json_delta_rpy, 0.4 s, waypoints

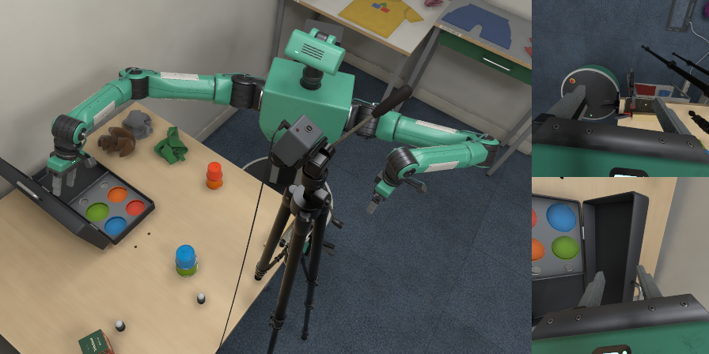R 658 -675 298, 41 -14 -90, 90 -9 43, 52. L 408 318 291, -1 0 -100, 89 -46 0, 110. Base. Camera 1243 -15 1418, -58 -4 -81, -22 97 11

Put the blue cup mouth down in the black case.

{"right": {"position": {"x": 1.3, "y": 91.1, "z": -17.5}, "rotation": {"roll": -0.9, "pitch": 8.5, "yaw": 12.3}, "grip": 0.59}, "left": {"position": {"x": 0.0, "y": 0.1, "z": 0.0}}}
